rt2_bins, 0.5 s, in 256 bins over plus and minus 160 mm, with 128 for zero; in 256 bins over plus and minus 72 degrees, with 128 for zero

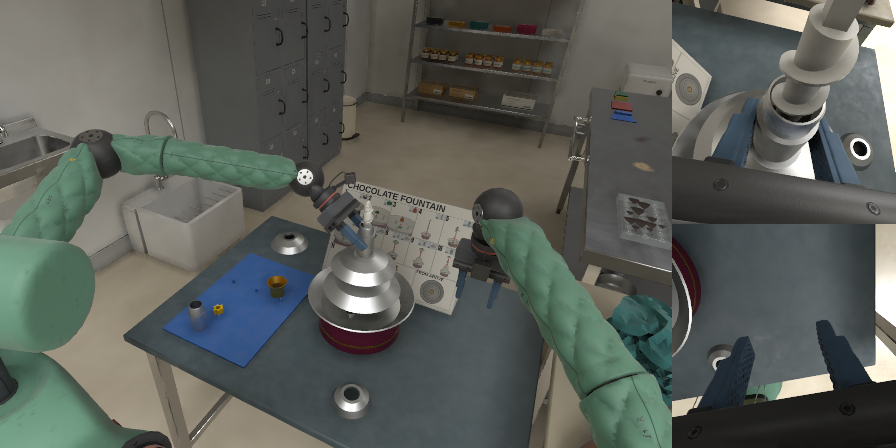R 708 -445 271, 1 0 -100, 1 -100 0, 54. L 767 -168 284, -2 -82 -58, -100 2 0, 42. Base. Camera -51 -490 885, 76 37 -54, 46 -89 3

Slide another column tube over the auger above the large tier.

0 128 128 128 128 128 128 130 128 128 123 128 128 128 181 128 128 128
